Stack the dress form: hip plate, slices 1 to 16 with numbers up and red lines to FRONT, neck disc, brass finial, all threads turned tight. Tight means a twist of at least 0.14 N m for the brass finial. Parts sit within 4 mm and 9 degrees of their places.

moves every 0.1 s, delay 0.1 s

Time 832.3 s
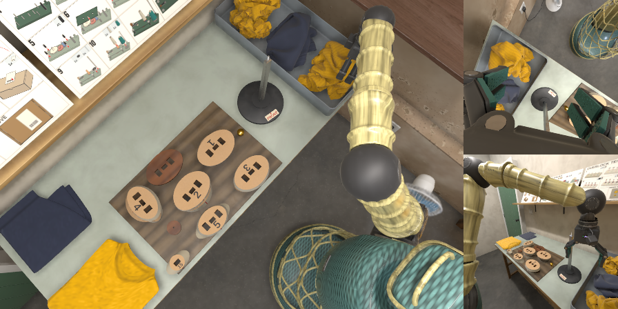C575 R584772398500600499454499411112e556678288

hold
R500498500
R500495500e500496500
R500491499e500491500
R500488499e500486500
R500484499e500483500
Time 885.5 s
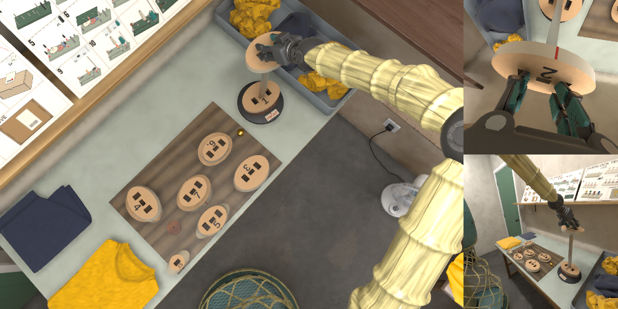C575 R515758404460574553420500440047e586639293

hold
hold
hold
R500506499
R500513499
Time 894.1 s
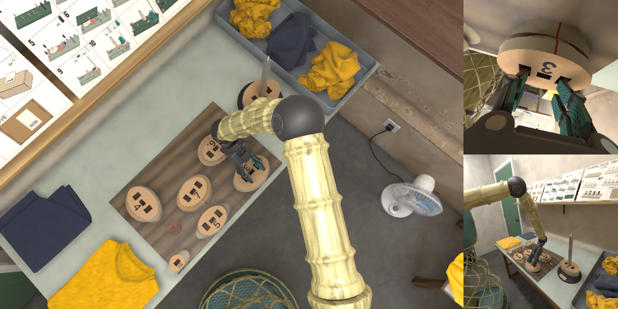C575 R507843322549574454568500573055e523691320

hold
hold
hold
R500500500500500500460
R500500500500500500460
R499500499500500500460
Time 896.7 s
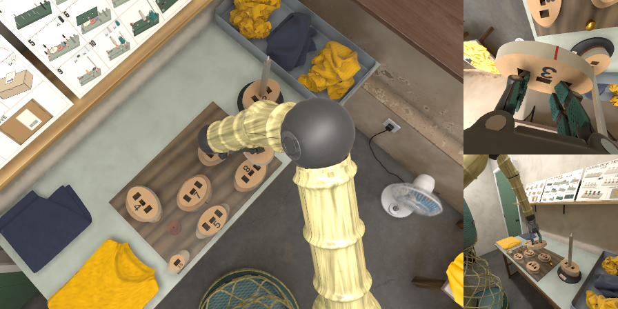C575 R509788340561575527459501591047e522638294

R502473518501474500500e517473481
R502473519500474500500e520475482
R501474519500473500500e526477483
R501475521501474500500
R502476522501474500500
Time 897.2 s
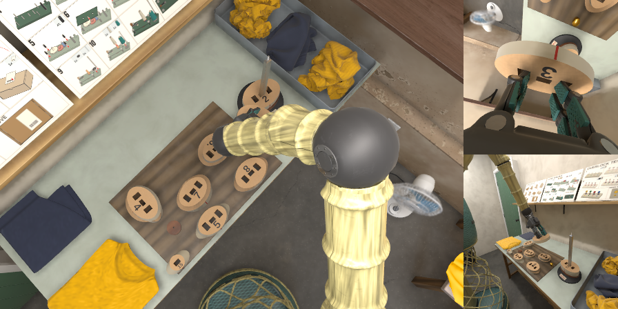C575 R510773350540575553420501560047e533625284

R503478524500474500500
R502480524500473500500
R503482526501473500500
R503483528501474500500e547500499
R503486530500474500500e547505501
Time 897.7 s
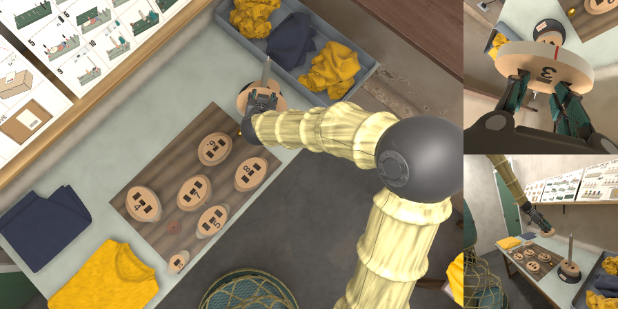C575 R510762363509574566401501513047e553618280

R503489530500474500500e544508502
R504491531500474501500
R505492532500474500500
R505494536501474500500
R505497543501476500500
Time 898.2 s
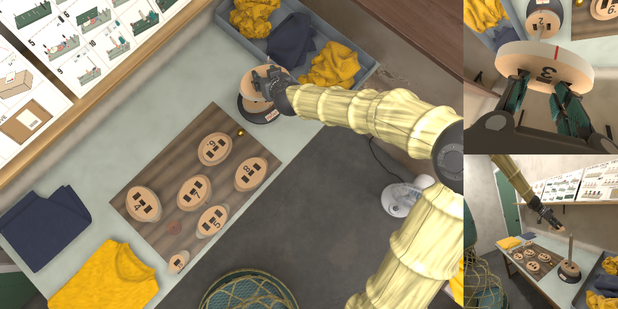C575 R512756379476575562407500464047e573622281

R506499546500482501500
R506501544500491501500
R504502534501497500500
R502503521
R501503510
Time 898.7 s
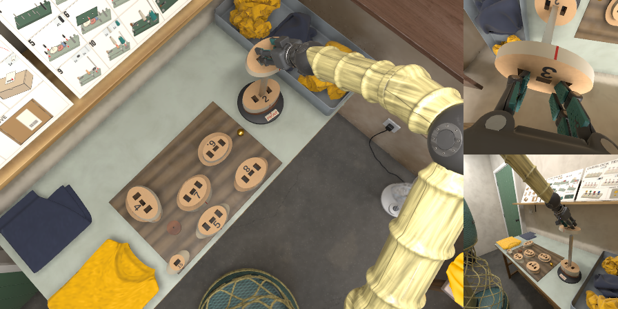C575 R515756402460575553421500439047e576632290

R499501504
hold
hold
hold
R500499499
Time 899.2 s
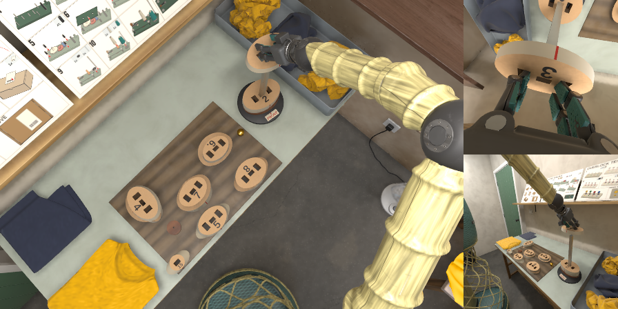C575 R514757405460574554420501440047e576634292

hold
R500499499
R500499499
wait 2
R499506499
R499513500
